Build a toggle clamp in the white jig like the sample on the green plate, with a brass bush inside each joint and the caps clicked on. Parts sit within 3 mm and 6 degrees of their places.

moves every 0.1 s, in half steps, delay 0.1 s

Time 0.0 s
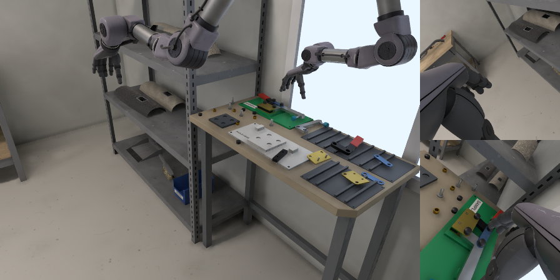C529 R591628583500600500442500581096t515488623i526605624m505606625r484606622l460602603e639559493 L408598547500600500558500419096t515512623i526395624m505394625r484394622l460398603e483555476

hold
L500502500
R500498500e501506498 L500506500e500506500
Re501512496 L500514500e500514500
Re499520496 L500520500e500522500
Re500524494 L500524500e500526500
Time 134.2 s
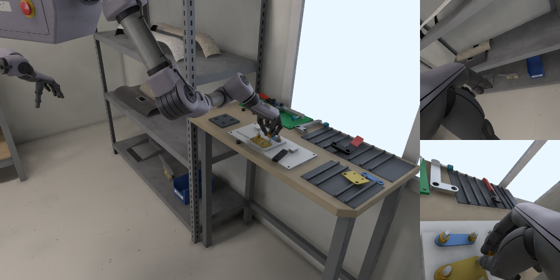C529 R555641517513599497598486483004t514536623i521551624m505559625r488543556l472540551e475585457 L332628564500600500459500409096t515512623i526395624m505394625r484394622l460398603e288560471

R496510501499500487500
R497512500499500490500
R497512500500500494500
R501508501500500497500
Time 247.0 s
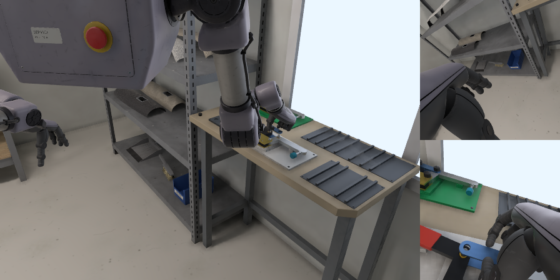C529 R564644526485596525592504538009t516528609i522559611m505545562r488543556l472540551e518592428 L379628460500600500484500401096t515512623i526395624m505394625r484394622l460398603e360560358

R498496501
R500504500
R500510500
R500510500
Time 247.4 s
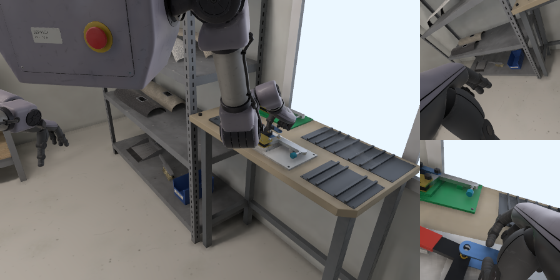C529 R563644527485595526592504538009t516528609i522559611m505545562r488543556l472540551e518592428 L379628460500600500484500401096t515512623i526395624m505394625r484394622l460398603e360560358

R500510500
R500510500
R500510500
R500508500
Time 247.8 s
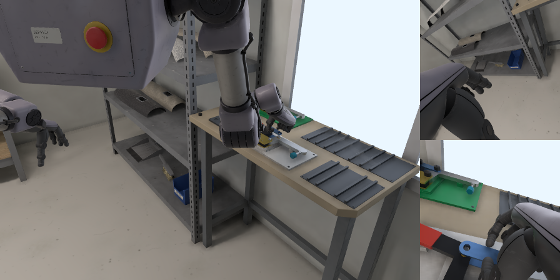C529 R563646527485595526592504538009t516528609i522559611m505545562r488543556l472540551e517592428 L379628460500600500484500401096t515512623i526395624m505394625r484394622l460398603e360560358

R500508500
R500508500
R500510500
R500510500
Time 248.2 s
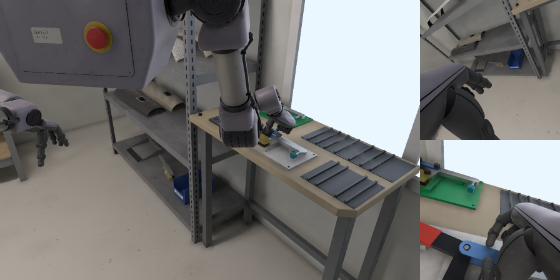C529 R563647527485595526592504538009t516528609i522559611m505545562r488543556l472540551e517592428 L379628460500600500484500401096t515512623i526395624m505394625r484394622l460398603e360560358

R500508500
hold
hold
hold
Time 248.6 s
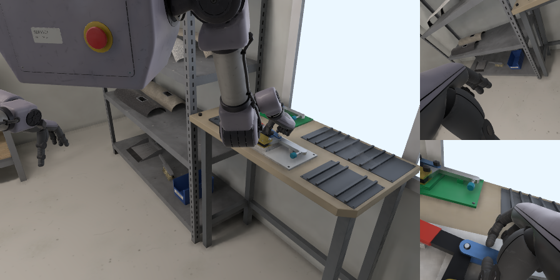C529 R564649527485595526592504538009t516528609i522559611m505545562r488543556l472540551e517592429 L379628460500600500484500401096t515512623i526395624m505394625r484394622l460398603e360560358

Rt501506497i499495497
Rt499500500i500499500
Rt500499500i500501500
hold
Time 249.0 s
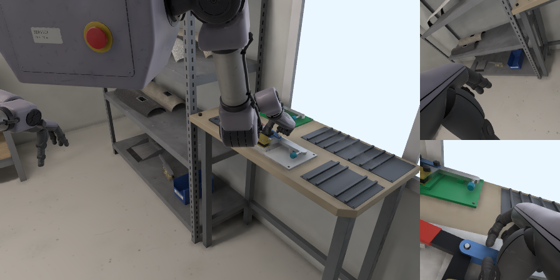C529 R564649527485595526592504538010t516528609i522559611m505545562r488543556l472540551e517592429 L379628460500600500484500401096t515512623i526395624m505394625r484394622l460398603e360560358

Rt500498500i500503500m500500501r500500501l500500501
Rt500496500i501507499m500499505r500498505l500499504
Rt500495500i501508499m500499506r500497506l500499504
Rt500498500m500500506r500498506l500499505
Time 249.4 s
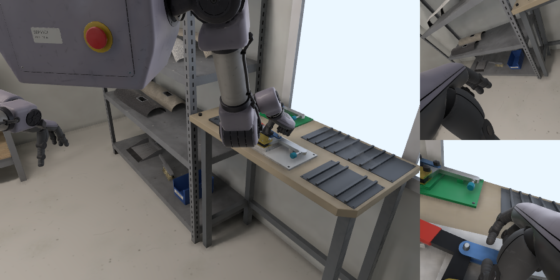C529 R563649527485595526592504538017t516524609i523566610m505544567r489541561l472539554e517592429 L379628460500600500484500401096t515512623i526395624m505394625r484394622l460398603e360560358

Rt499501500i500502500m500500506r500500505l500499504
Rm500499505r500500503l500499503
R500488500t500502500r500500502l500499502
R500466500m500499502
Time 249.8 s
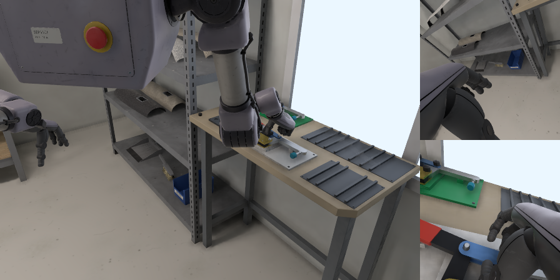C529 R563649527485595526592504538017t515524609i523568610m505544573r489540565l473538558e517592429 L379628460500600500484500401096t515512623i526395624m505394625r484394622l460398603e360560358

R500448500m500500501
R500440500
R500454500500500500500
R500478500
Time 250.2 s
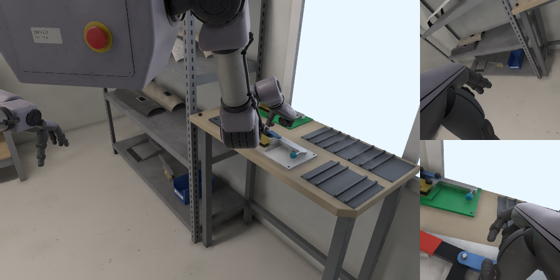C529 R563638527485595527592504538015t516526609i523568610m505543574r489540566l473538559e518593428 L379628460500600500484500401096t515512623i526395624m505394625r484394622l460398603e360560358

hold
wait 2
Rt500499501i500501502m500500501
Rt499494508i501509510m500501512
Rt499481514i502523515m500514534
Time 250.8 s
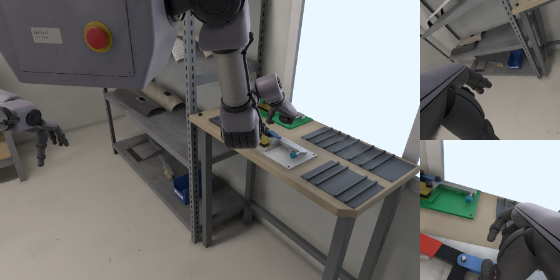C529 R563637527485595527592504538019t515524611i523571614m505543578r489540566l473538559e518593427 L379628460500600500484500401096t515512623i526395624m505394625r484394622l460398603e360560358

Rt500471513i502530511m500537545
Rt500471506i502525503m500557535
Ri501511500m500547515
Rt500492499i501505499m500526502
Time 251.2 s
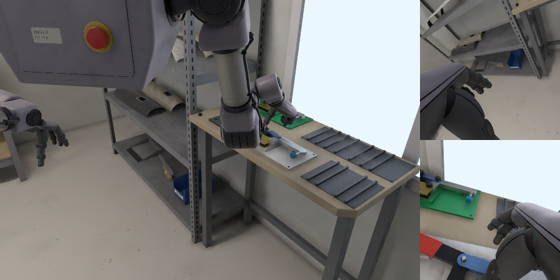C529 R563637527485595527592504538095t515490624i526604625m505597626r489540566l473538559e518593427 L379628460500600500484500401096t515512623i526395624m505394625r484394622l460398603e360560358

Rm500509499
hold
R496500498497502499500t500506502i500498501m500498500
R487500486490510494500t500510501i499495500m500494500
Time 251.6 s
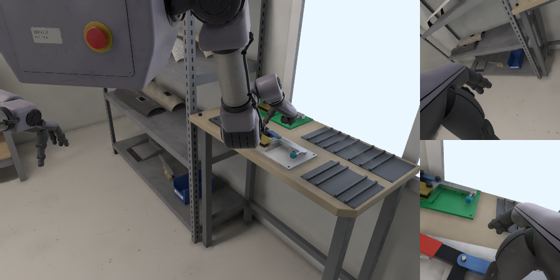C529 R563637526485595526593504537096t515490623i526603625m505605625r489540566l473538559e518593428 L379628460500600500484500401096t515512623i526395624m505394625r484394622l460398603e360560358

R476500479481520490500t500512501i499492500m500491500
R469500474472528488500t500511500i499491500m500490500
R471498473470530488500t500510500i499490500m500490500
R473498474472528491500t500510500i499490500m500489500
